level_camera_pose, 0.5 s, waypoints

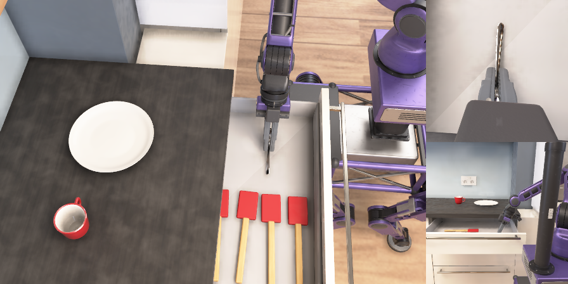R 121 1097 673, -4 92 -39, -100 0 9, 4. Camera 1120, -2 85 53, 100 2 0
R530774418496592461400500509004

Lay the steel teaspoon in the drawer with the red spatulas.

R530775418496592461400500509024
